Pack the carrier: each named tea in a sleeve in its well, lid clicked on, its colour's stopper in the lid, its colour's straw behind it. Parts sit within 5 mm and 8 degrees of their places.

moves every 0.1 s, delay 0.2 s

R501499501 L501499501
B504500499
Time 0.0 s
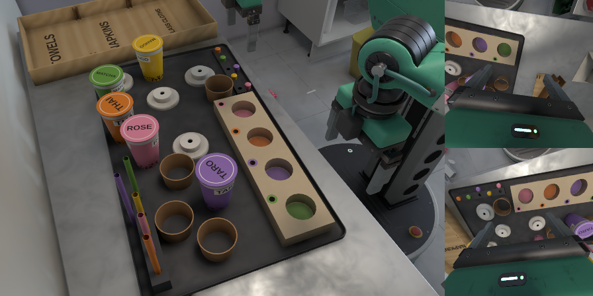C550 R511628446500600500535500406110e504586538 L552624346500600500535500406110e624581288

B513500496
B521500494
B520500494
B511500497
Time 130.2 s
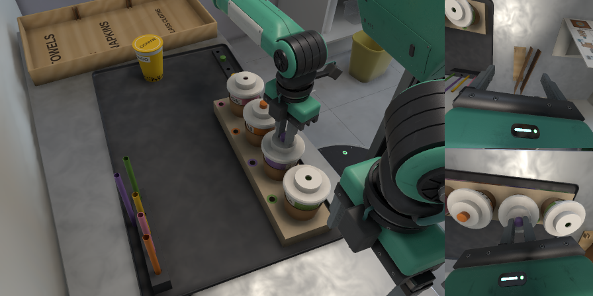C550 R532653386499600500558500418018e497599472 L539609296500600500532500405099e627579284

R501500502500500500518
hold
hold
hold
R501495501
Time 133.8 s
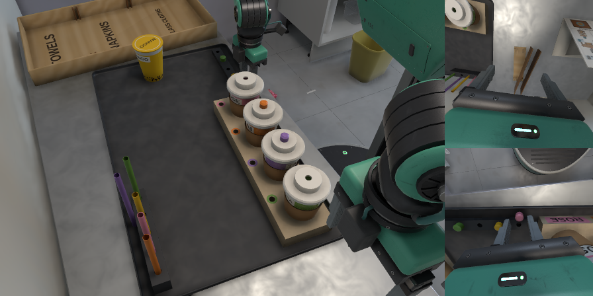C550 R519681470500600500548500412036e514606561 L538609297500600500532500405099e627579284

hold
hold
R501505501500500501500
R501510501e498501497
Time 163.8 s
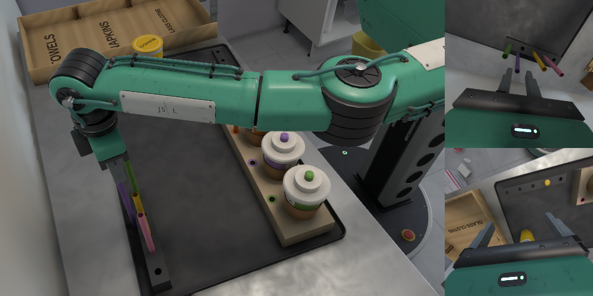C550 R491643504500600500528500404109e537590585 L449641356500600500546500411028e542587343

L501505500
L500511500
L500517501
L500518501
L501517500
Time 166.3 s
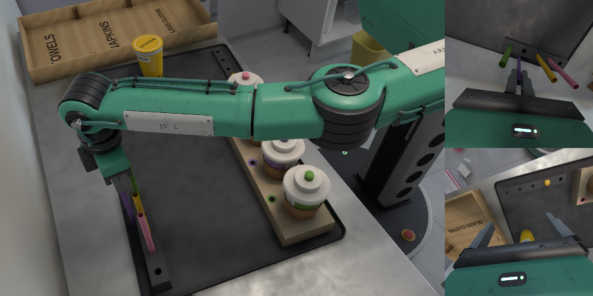C550 R491643504500600500528500404109e537589585 L448652356500600500546500411009e541591346

L504466500500499501500
L513467506501497501500
L525473512501495500500e512487474
L537481518500495500500e519488466
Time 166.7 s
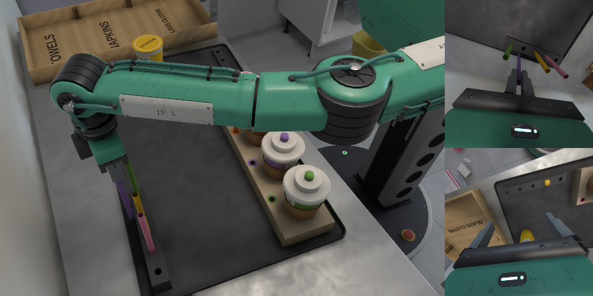C550 R491643504500600500528500404109e537589585 L449640357499600500547500412009e543586341

L545486523500495500500
L550491526501496499500
L550492526501496499500
L550496526500496500500e517498478
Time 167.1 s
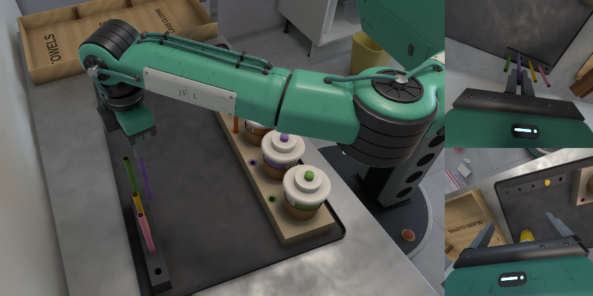C550 R491643504500600500528500404109e537590585 L465633365499600500553500416009e552582326

L550498526500497500500e516498481
L550499526501497499500e513500485
L550501526501496499500e512502487
L550504527501496499500e510502490
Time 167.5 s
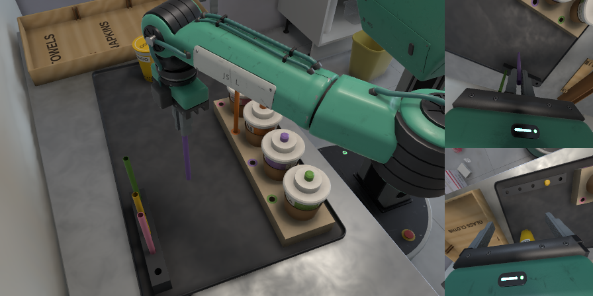C550 R491643504500600500528500404109e537589585 L486631376498600499558500418009e560581316

L549507526500496499500
L544509523500496499500
L538510520501496500500
L528513514501496500500
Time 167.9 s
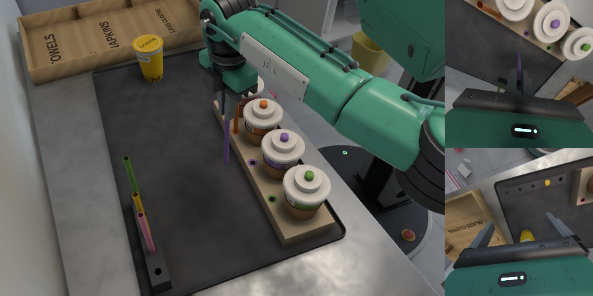C550 R491643504500600499528500404109e537590585 L507633386499600499562500422009e564582312

L518513509501497499500
L509510504500498499500
L503506501
L501503500
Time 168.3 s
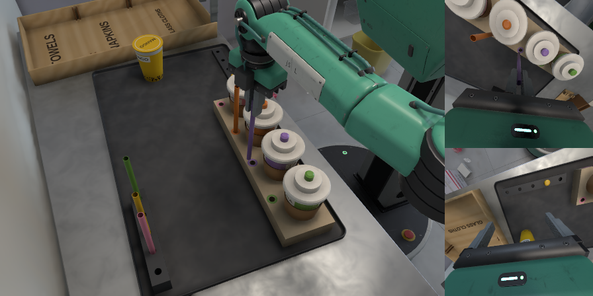C550 R491643504500600500528500404109e537590585 L517638392499600500566501425009e564585312

hold
hold
hold
L503502499501500500500
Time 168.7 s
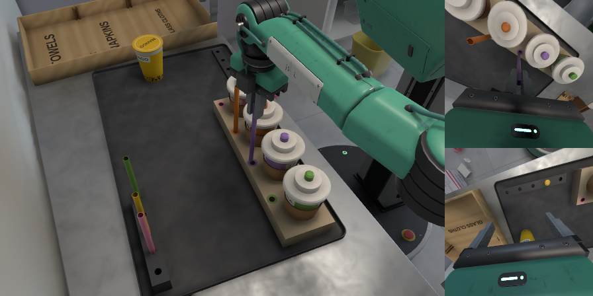C550 R491643504500600500528500404109e537590585 L517640392499600500567500425009e564585312

L504505498
L504507498
L503508499
L502511499
L501515499
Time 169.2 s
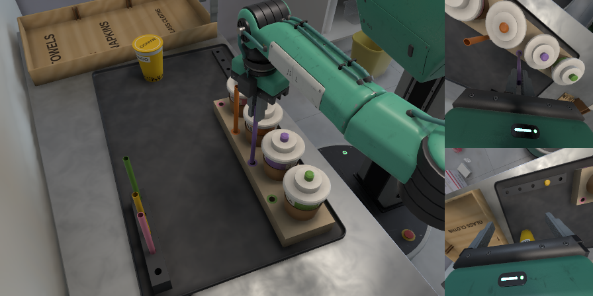C550 R491643504500600500528500404109e537590585 L518642391500600501567501425009e565587311

L501516499
L501514499
L502510500
L502507500
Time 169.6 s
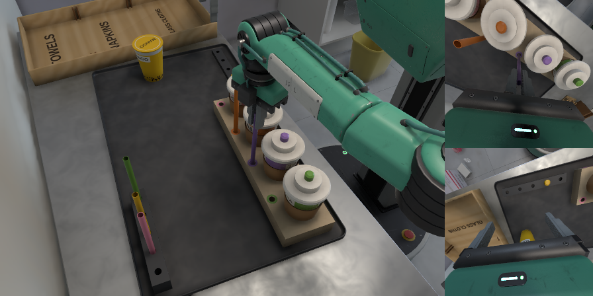C550 R491643504500600500528500404109e537590585 L518649391500600501567501425009e565591311

hold
L501500499
hold
hold
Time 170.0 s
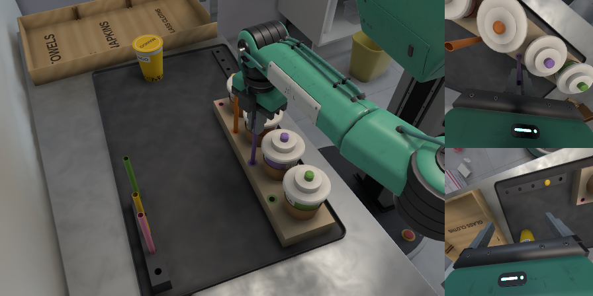C550 R491643504500600500528500404109e537590585 L518651391500600501567501425009e565592311

hold
L501499499500500500519
hold
hold
hold
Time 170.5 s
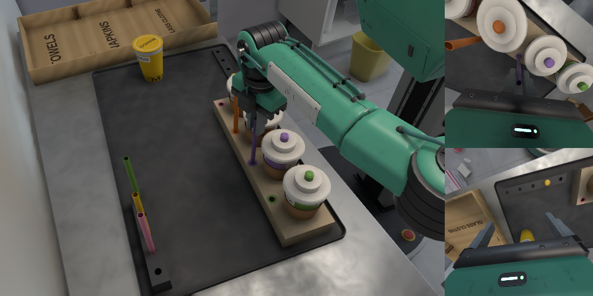C550 R491643504500600500528500404109e537590585 L518651391500600501567501425028e565592311

L501498500
L500493499500502500500
L496486495500504500500
L486480485500507500500
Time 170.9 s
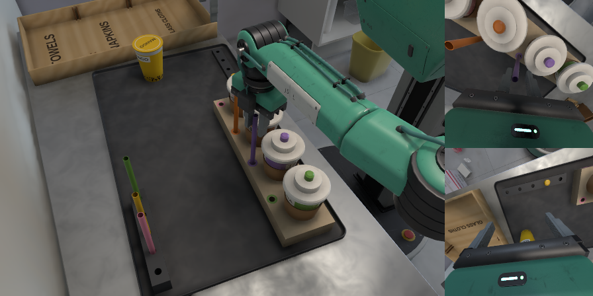C550 R491643504500600500528500404109e537590585 L518650391500600501566501425028e565592311

L475478476500509500500
L468481472500509500500e501488499
L463484471500508500500
L460486473500507500500
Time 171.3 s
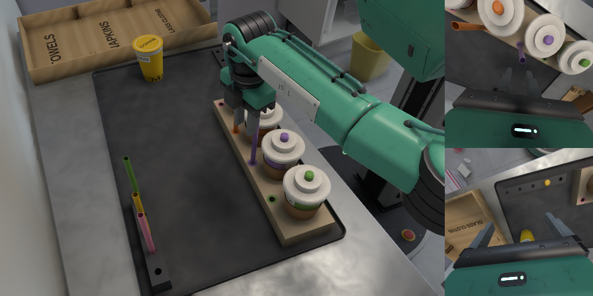C550 R491643504499600500528500404109e537590585 L508642383500600501556500417028e566587310

L458489475500507501500
L457490477500507501500
L455492480499506501500
L454494484499506501500e476495526
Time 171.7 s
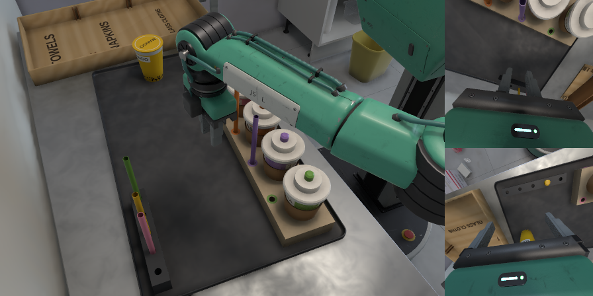C550 R491643504500600500528500404109e537590585 L489637372500600501547501412028e562585314

L453495487499507501500e476495529
L452497490500508501500e471498536
L453500493500508501500
L459505496499508501500
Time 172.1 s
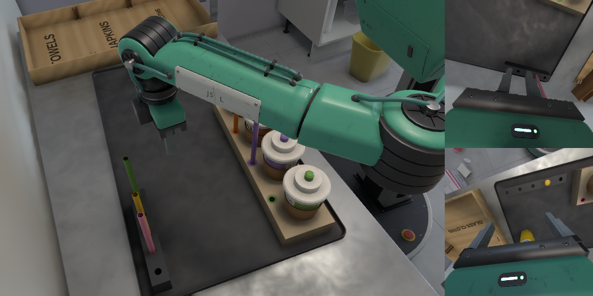C550 R490643504499600500528500404109e537590585 L468635367501600501538500407028e552584326

L467507498499507501500
L479510499500506501500
L490510500500506501500
L497508500
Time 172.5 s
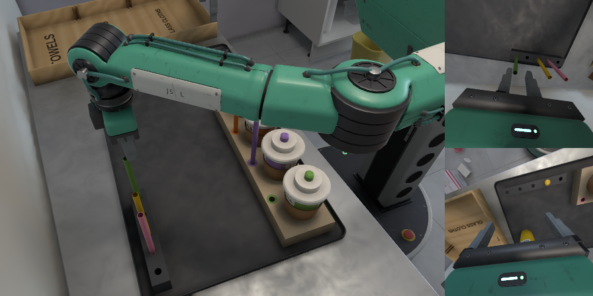C550 R490643504500600500528500404109e537590585 L453638366501600501528500404028e543586341

L500504500
L501502500
hold
hold
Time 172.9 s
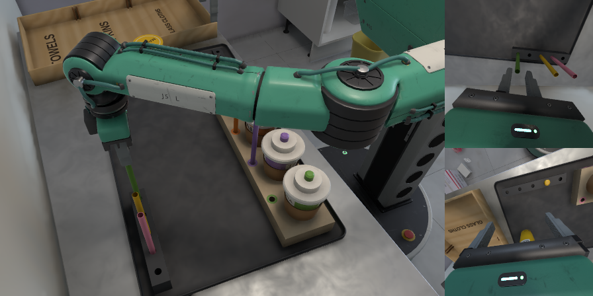C550 R491643504499600500528500404109e537590585 L452641366500600500525500403028e542587342

L502500500
L501504500
L500510501
L500516501
L501519501
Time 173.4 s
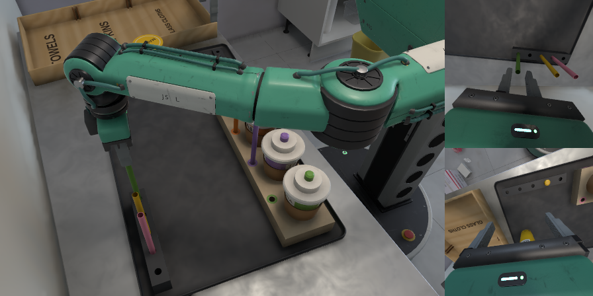C550 R491643504499600500528500404109e537590585 L452643366500600500525500403028e542588343

L501517500
L502513499499500500484
L502507499
L502503500
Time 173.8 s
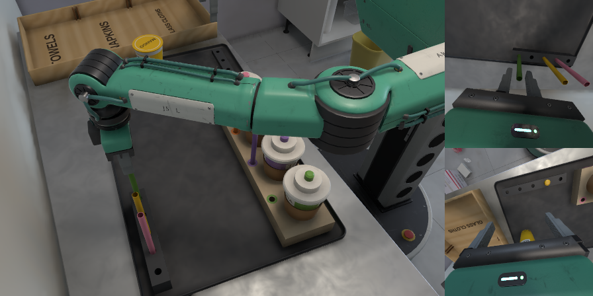C550 R491643504500600500528500404109e537590585 L451650367500600500525500403028e542592344

L501501499
L501500499
hold
hold
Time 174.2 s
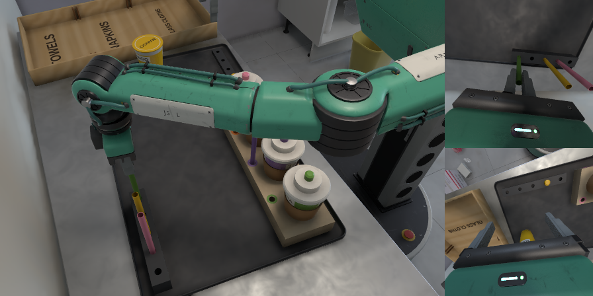C550 R491643504500600500528500404109e537590585 L451652367500600499525499403012e542593344

hold
hold
hold
L502499499500500500497
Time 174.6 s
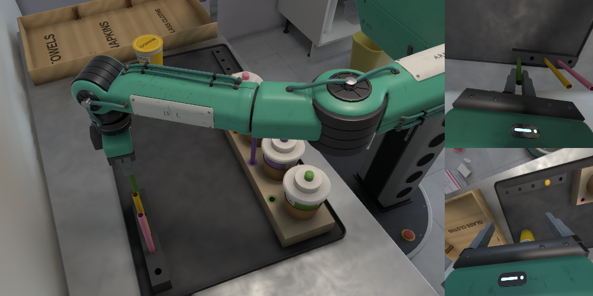C550 R491643504500600500528500404109e537590585 L451652367500600499525499403012e542593344

hold
hold
hold
hold
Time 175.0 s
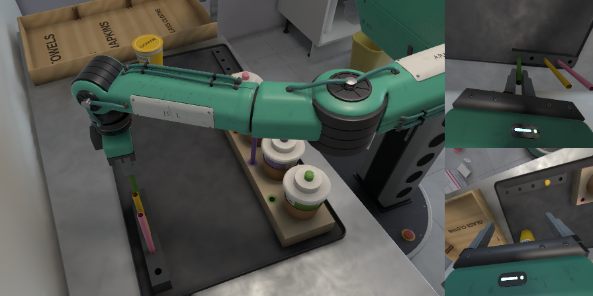C550 R491643504500600500528500404109e537590585 L451652367500600499525499403011e542593344

hold
hold
hold
hold
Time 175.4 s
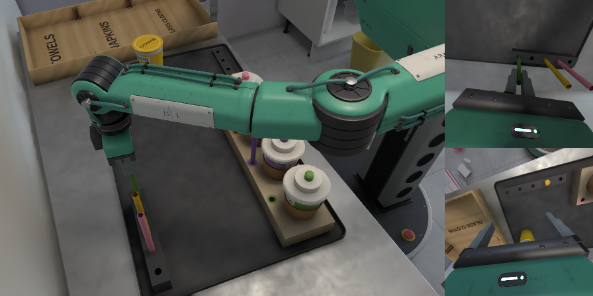C550 R491643504500600500528500404109e537590585 L451652367500600499525499403010e542593344

L502491500e499493503
L502483500
L502485500
L502494500
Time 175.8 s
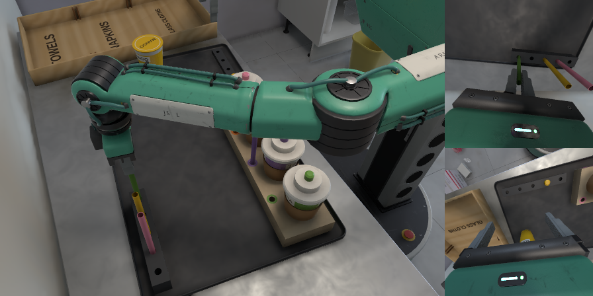C550 R490643504500600500528500404109e537590585 L451650367500600499525499403010e542590344

hold
hold
hold
hold
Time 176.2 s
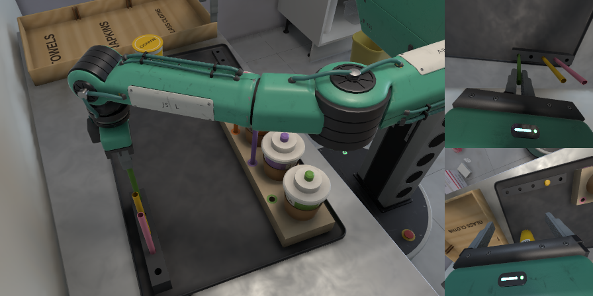C550 R491643504500600500528500404109e537590585 L451648367500600499525499403010e542590344

hold
hold
hold
hold
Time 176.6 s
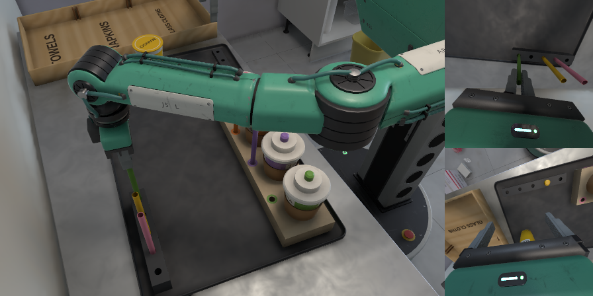C550 R491643504500600500528500404109e537590585 L451648367500600499525499403010e542590344

hold
hold
hold
hold
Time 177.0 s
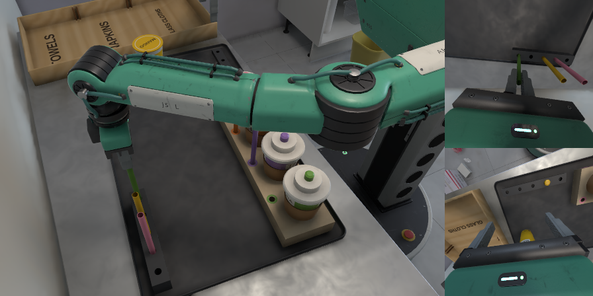C550 R491643504500600500528500404109e537590585 L451648367500600499525499403010e542590344

hold
hold
L502490499
L503481500
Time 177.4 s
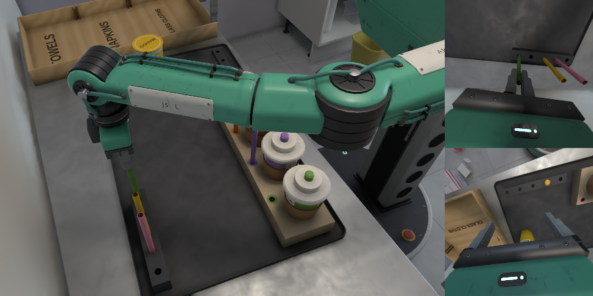C550 R491643504500600500528500404109e537590585 L451648367500600499525499403010e542590344

L507473500500497500500
L515471500500493500500
L531475499500491500500
L547481499501491500500e527491455
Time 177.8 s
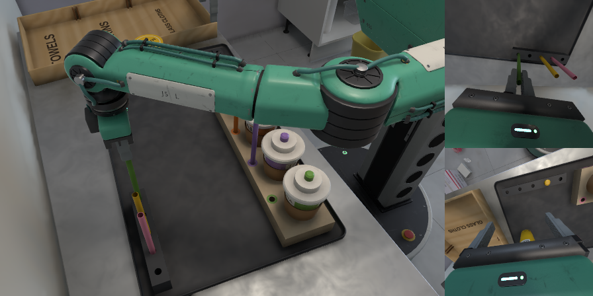C550 R491643504500600500528500404109e537590585 L453639367500600499528499404010e542587343

L556487498501491500500e531494453
L558491499500492500500e532495458
L557494500500493499500
L557497501501493499500
